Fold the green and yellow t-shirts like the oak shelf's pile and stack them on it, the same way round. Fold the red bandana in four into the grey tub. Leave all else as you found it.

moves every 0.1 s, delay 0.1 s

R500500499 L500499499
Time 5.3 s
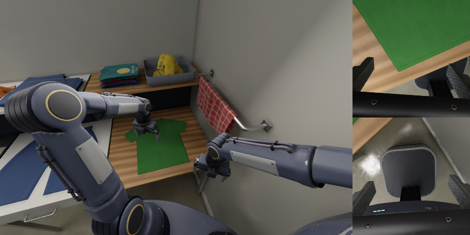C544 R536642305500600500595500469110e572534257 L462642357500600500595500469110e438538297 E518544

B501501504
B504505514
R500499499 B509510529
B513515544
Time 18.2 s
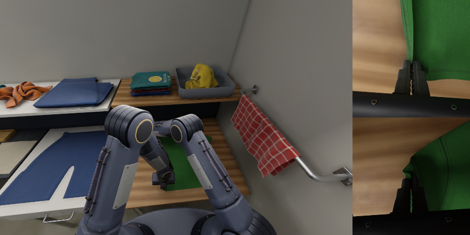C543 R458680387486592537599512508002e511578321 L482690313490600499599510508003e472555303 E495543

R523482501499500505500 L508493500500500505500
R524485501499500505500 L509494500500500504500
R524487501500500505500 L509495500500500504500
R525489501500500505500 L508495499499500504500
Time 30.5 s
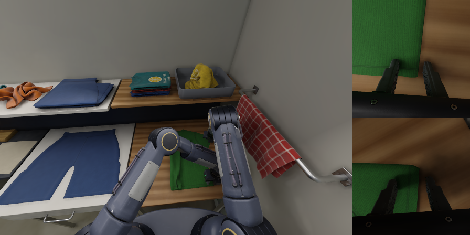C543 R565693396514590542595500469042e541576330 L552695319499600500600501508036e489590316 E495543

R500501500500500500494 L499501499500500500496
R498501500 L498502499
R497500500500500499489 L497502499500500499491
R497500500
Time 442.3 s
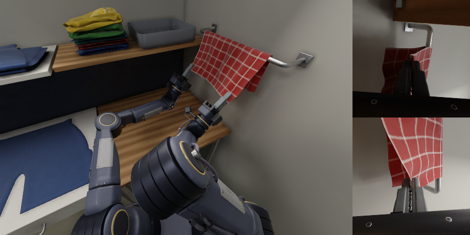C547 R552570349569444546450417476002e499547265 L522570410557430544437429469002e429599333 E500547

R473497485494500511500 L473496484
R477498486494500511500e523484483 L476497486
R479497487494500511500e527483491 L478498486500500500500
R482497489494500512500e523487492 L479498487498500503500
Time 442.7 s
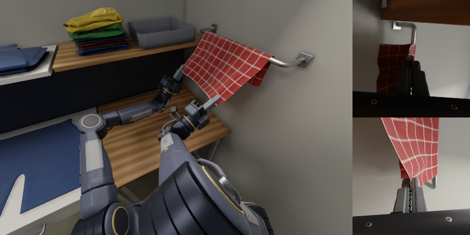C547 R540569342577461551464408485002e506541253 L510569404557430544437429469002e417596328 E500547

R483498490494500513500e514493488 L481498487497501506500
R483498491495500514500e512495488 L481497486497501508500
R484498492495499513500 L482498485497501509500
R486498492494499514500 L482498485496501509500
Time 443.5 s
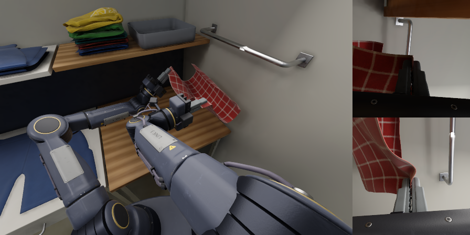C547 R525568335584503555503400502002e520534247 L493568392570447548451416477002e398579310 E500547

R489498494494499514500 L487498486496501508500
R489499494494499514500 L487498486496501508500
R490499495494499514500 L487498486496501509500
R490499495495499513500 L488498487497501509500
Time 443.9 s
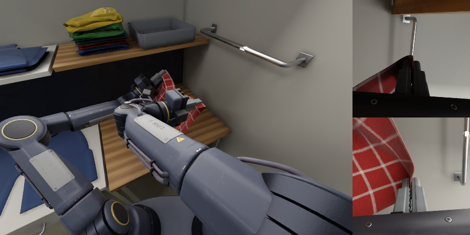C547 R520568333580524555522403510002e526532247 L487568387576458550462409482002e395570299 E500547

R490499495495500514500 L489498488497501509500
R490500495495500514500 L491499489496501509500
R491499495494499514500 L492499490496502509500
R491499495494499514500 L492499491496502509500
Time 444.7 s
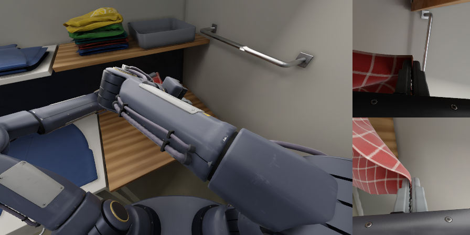C547 R511567330563560549556421526002e533530250 L478568379585484551486401493002e398552281 E500547

R491499496496499508500 L495499497496494512500
R490499496496499507500 L494499497495493512500
R490500496496498507500 L494499498495493513500
R490500496496498508500 L495499499495493513500
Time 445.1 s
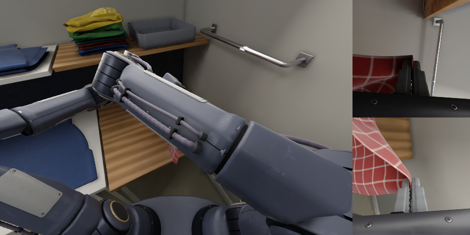C547 R506567328554570546564430531002e535530251 L475568378581502558502400499002e405544272 E500547

R490499496496499508500 L495499500496493512500
R490499496496499507500 L494499500496493512500
R490499496496498507500 L493499500495493513500
R491500497496498507500 L494499501495493513500
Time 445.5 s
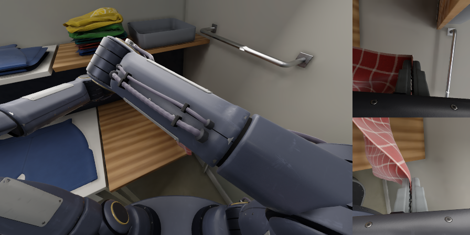C547 R502567327546578543570438536002e535529253 L473568378575517564517402506002e412538266 E500547

R492499497496498508500 L495499502496493512500
R492500497495499508500 L495499502496493512500
R492499498495499508500 L494499502495493512500
R493500499496499507500 L494499503495493513500
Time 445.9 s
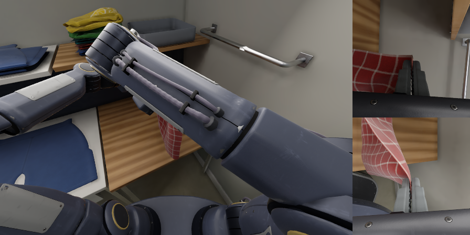C547 R498567326536585538576450542002e536529254 L469568380562535570535408515002e416536263 E500547

R493500499496498507500 L495500504496493513500
R495499499496498507500 L496500505496492512500
R496499499496498507500 L495500505495492512500
R497499500496499507500 L495499506495493513500
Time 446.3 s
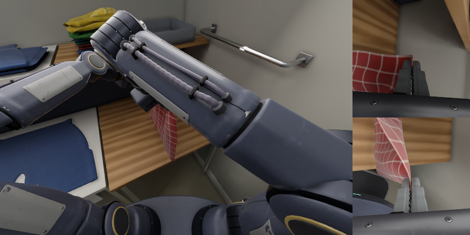C547 R495567326527590534579459546002e537529256 L467568381549548573548415524002e418535264 E500547

R498500501496499507500 L495500507497493513500
R499501502497499505500 L495501509500493512500
R500503502498499503500 L494503511502493512500
R499506502498499502500 L493505514502494512500
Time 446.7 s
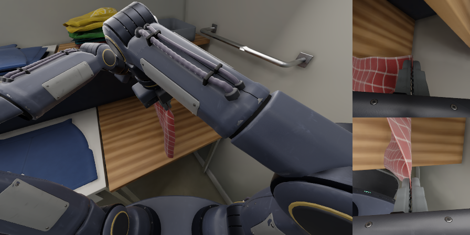C547 R493568327517594529581470550002e539529258 L465568385530560575560427534002e420535268 E500547

R499508502497499503500 L492507516502494513500
R499509503 L491509518503494513500
R500507503498500502500 L492507516503495511500
R499504500 L496503508502497506500
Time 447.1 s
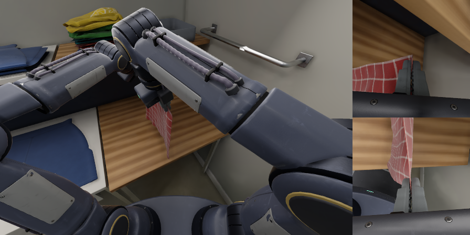C547 R493570328514596526582474551002e539529259 L462570391515561578567436537002e423535274 E500547

L499500502
hold
R501499499
hold
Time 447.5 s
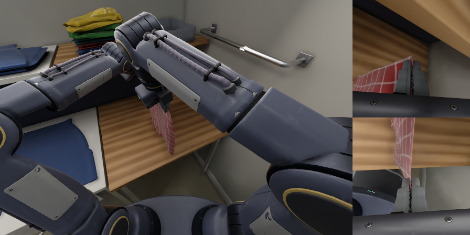C547 R492572329513596525582476552002e539529260 L460572394507560580571441539002e425535276 E500547

hold
hold
hold
hold
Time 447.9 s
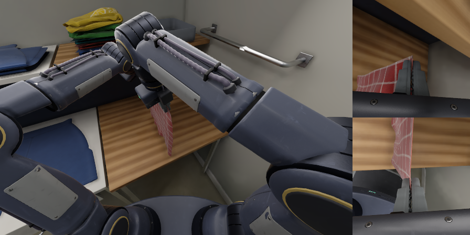C547 R492572329513596525582476552002e539529260 L460572394507560580571441539002e425535276 E500547

hold
hold
hold
hold
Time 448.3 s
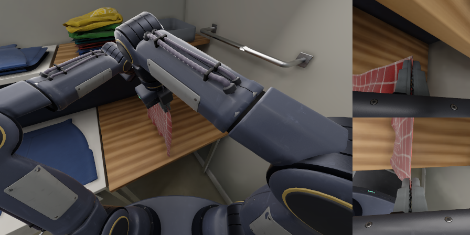C547 R492572329513596525582476552002e539529260 L460572394507560580571441539002e425535276 E500547

hold
hold
hold
hold
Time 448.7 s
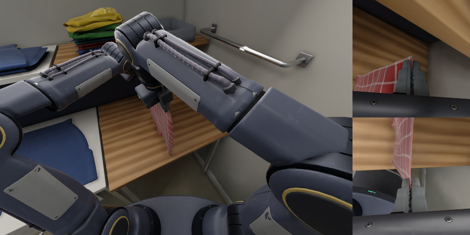C547 R492572329513596525582476552002e539529260 L460572394507560580571441539002e425535276 E500547

hold
hold
hold
hold
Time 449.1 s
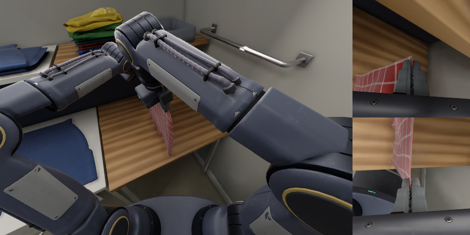C547 R492572329513596525582476552002e539529260 L460572394507560580571441539002e425535276 E500547

hold
hold
hold
hold
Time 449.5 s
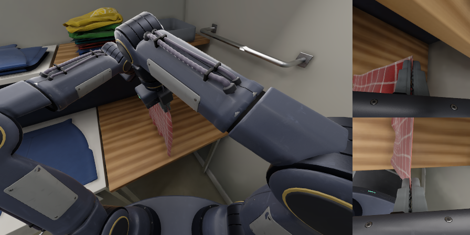C547 R492572329513596525582476552002e539529260 L460572394507560580571441539002e425535276 E500547

hold
hold
hold
hold
R507506502 L506506502499501501500
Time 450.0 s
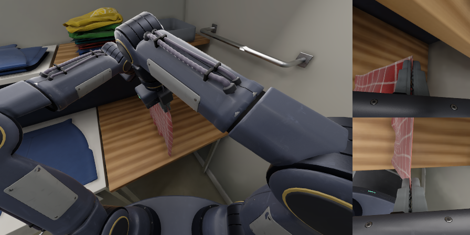C547 R492572329513596525582476552002e539529260 L460572394507560580571441539002e425535276 E500547

R513512505500501500500 L513512505
R517516508500502501500 L517516507499501501500
R517516508500502501500 L517516507499501501500
R518517507e507499498 L517516507499502501500
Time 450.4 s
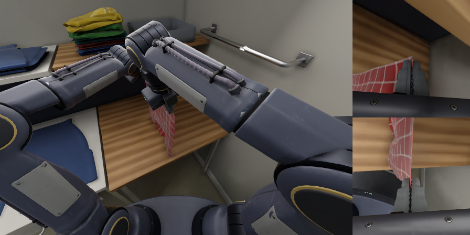C547 R496576331513596524583476551002e542529260 L464576396507561579572442539002e426536279 E500547

R518517507500501500500e506499498 L518517508499502501500
R518517508500502500500 L519518508499502501500
R520518509 L519518508498502501500
R521520509500502500500 L520519508497503500500
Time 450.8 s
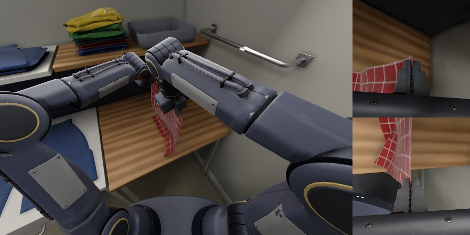C547 R504584335513596524584476549002e545529260 L471584400509563577573443538002e429538286 E500547

R521521509501502500500 L521520509496503500500
R520520509501502500500 L521521509496503500500
R521521509500502500500 L521521509497502500500
R521520509 L520521509497502500500
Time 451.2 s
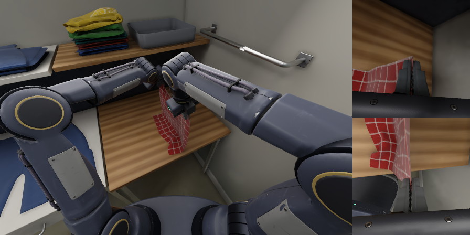C547 R512592339514596524585476546002e548528261 L479593404511567573575446538002e433541294 E500547

R521520509500502500500 L521521509497503501500e509513522
R520520509 L521520509496503501500
R520520509 L520519509495502501500
R522520509 L522519509495502500500
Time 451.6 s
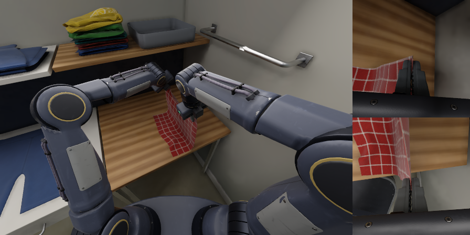C547 R520601343515596523586476544002e550529263 L488602408513570570577448538002e437546303 E500547

R523520510 L523520510495503501500
R522519510500501500500 L522520510495503501500
R521519510 L521519509495502501500
R519518508 L518517508496502500500
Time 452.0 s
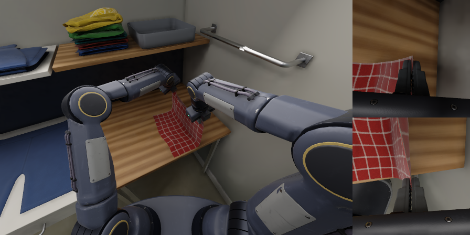C547 R529610348515596523587476544002e551529265 L497610413515576563579452539002e444553312 E500547

R516518507 L516518506495503500500
R511517505 L511518505495503501500
R507516502 L507517503495502501500
R501515499500501499500 L501515499495502501500
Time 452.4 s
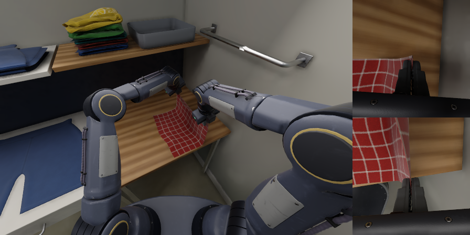C547 R536618351515596523587476544002e550530269 L503618416516580557580455539002e449560318 E500547

R495514496 L495513496494502501500
R488513494500500498500 L488512494494502501500
R484512492 L485513492493503500500
R481513490500500499500 L481513490493503501500
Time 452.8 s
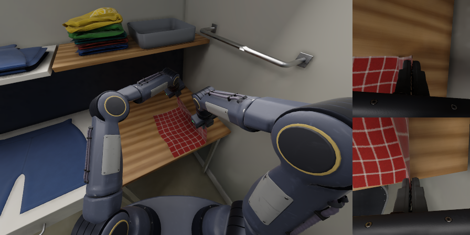C547 R535624350517596523587475543002e547530271 L502624415517585550582460541002e449564321 E500547

R480512489499501499500e480502501 L480512488493502501500
R480512488499501498500 L479512488494502501500
R479512489 L479512489494502500500
R481513490500500499500 L481512490495502500500
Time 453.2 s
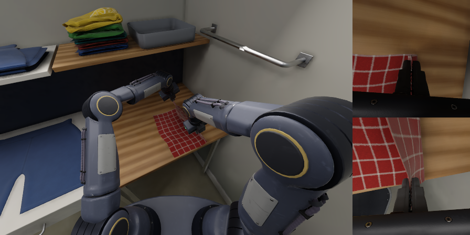C547 R527629346519596522586473543002e539531271 L494630411518589541584464541002e443564321 E500547

R482513490 L482513491496501500500
R483513490500500499500 L483513490497501499500e482504500
R483513490 L483513490497501499500
R482513490499501499500 L482512490497501499500
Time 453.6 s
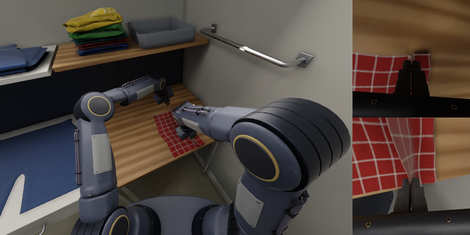C547 R519635342521595522586472543002e532532272 L486635407519592535584466542002e436565321 E500547

R483512490 L483512491497501499500
R489507494 L489507494
R497503497500500500500
hold
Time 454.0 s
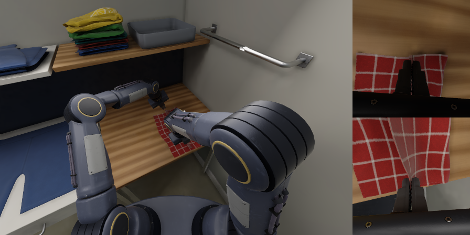C547 R513640339522595521586471542002e526534272 L480640404521592532584466542002e430566320 E500547

L501499499500500500500
hold
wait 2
R496503496 L496503496
R492507492 L492507494499501499500
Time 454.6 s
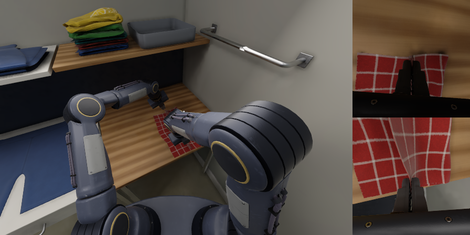C547 R513640339522595521586471542002e526534272 L480640404521592532584466542002e430566320 E500547

R490509490501500499500 L490509493
R490509491 L491508493499501499500
R492508492500499499500 L492507493499500499500
R492507492 L492507493499500499500
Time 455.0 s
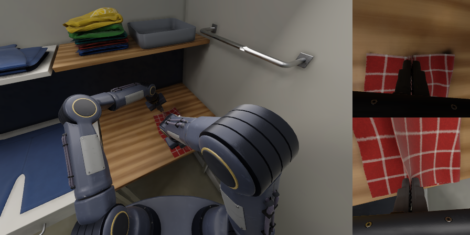C547 R509644336523595522586470542002e522535271 L476644402523593530584466541002e426566319 E500547

R493507493501500499500 L493507494
R493507493 L492506495499501500500
R494507494501500499500 L493506495
R494505495501500499500 L493506495499500500500
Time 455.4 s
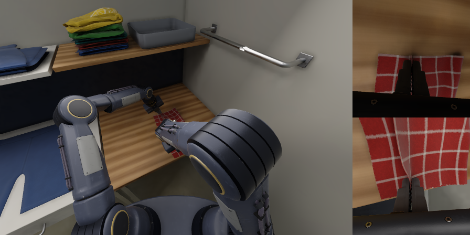C547 R506647333524594522585468542002e518537271 L473647400524593529584465541002e423566318 E500547

R495504495501500498500 L495505496499500500500
R496503496500500499510 L496503496499500500510
R497501498500500500506 L498501497500500500506
R499500498500500500508 L499499498500500500508
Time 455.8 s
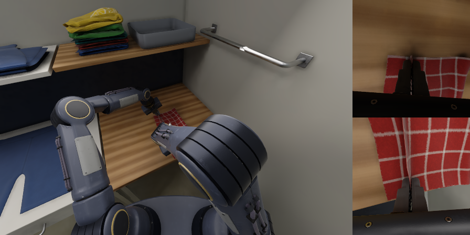C547 R504649332526594523584466542002e515538270 L471649398524593528584466541002e422567317 E500547

R500499498 L500498499
R500498499500500500511 L500497500500500500513
R500497499 L500497499
R500497499500500500509 L500497499500500500508
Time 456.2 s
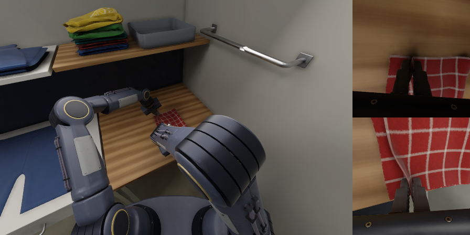C547 R503649331526594523584466542010e514538269 L470649398524593528584466542012e421567317 E500547

L500498498
R500499499 L499498499
R497499498500500501500 L497498498500500501500
R495498496499500503500 L495498497499500503500
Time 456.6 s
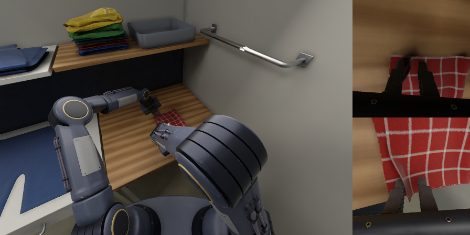C547 R503648331527594523584466542019e514538269 L470649398525593527584466542020e421566317 E500547

R492498494498500504500 L492498494498500504500
R490499493498500504500 L489498493498500504500
R486499492499500503500 L486499492498500503500
R485499492499500503503 L486499492499500503503
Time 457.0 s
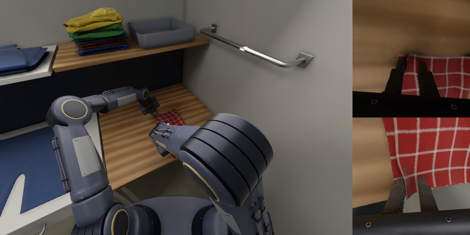C547 R499648329522595521585470543019e516537269 L466648396520595525586470542020e421565315 E500547

R486499492498500503500 L486499492499500503500
R487498493498500504500 L487497492499500503500
R488493493498500504500 L488493493498500503500
R489487494498500504500 L489487493498500503500
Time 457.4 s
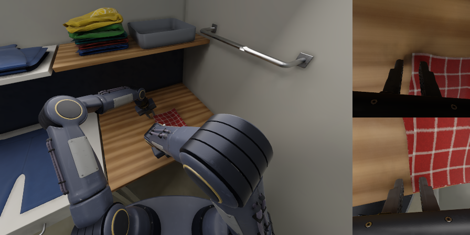C547 R493648327518597519587475543022e516537269 L460648393517596524587474543023e419563313 E500547

R490480494498500504500 L490480494499500503500
R491476494498500504500 L491476494
R495483495499500503500 L495482496500500501500e497496495
hold
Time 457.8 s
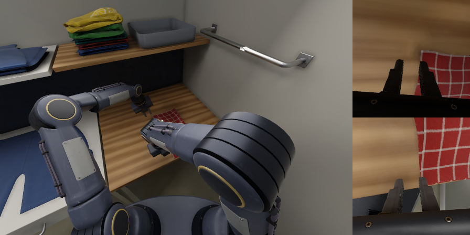C547 R488640324513598516588481544022e521535267 L456641391513597522588478543023e418559309 E500547

hold
hold
hold
hold
B503500505
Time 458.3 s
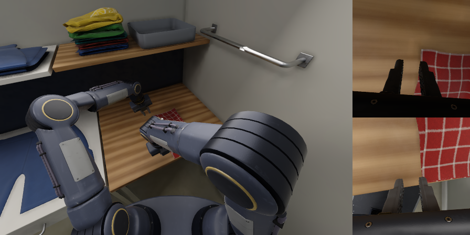C547 R488639324511598516588483544022e523534267 L455639391513597522588479543023e418559309 E500547

B510501519
B519502535
B524503544
B521503538
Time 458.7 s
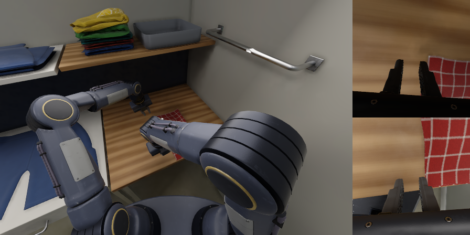C547 R488639324511598516588483544022e522534268 L455639391513597522588479543023e418559310 E500547

L501498499500500500500 B511502521
hold
hold
hold
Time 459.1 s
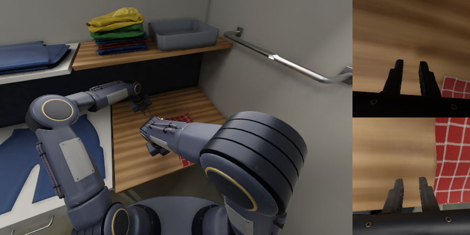C547 R488639324512598516588483544022e523534266 L455639390513597522588479543023e418559308 E500547

hold
hold
hold
R507497507500496501500 L503497496499506501500
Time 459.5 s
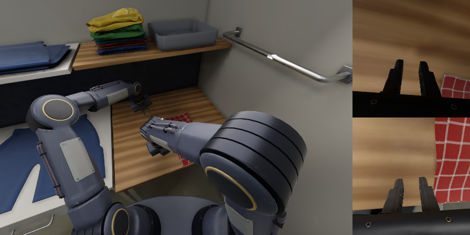C547 R488639324512598516588483544022e522534267 L455639391513597522588479543023e418559309 E500547

R512494516499492502500 L505496493498511503500
R515493521499490503500 L506496493498514504500
R514494520499490503500 L507496493498514503500
R514495520499490503500 L507497493498514503500
